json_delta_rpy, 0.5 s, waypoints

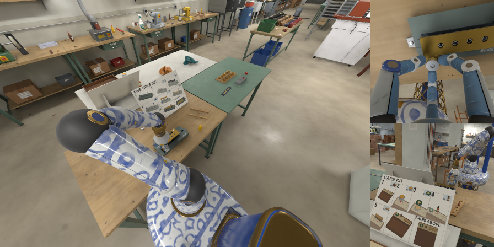R 358 -105 73, 0 0 -100, -63 -78 0, 26, tips 0 -21 145, 19 11 146, -18 10 146. Base. Camera -7 94 760, 44 -48 -76, -74 -68 0

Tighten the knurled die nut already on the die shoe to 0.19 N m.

{"arm": {"position": {"x": -0.7, "y": 0.2, "z": -0.1}, "rotation": {"roll": -0.1, "pitch": 0.2, "yaw": 61.7}, "grip": 0.21, "thumb": {"thumb_x": 0.0, "thumb_y": -1.5, "thumb_z": 0.5}, "index": {"index_x": 1.0, "index_y": 1.0, "index_z": 0.0}, "middle": {"middle_x": -1.4, "middle_y": 0.9, "middle_z": 0.0}}, "base": {"forward": -0.2, "left": 0.0, "turn_left": 0.0}}
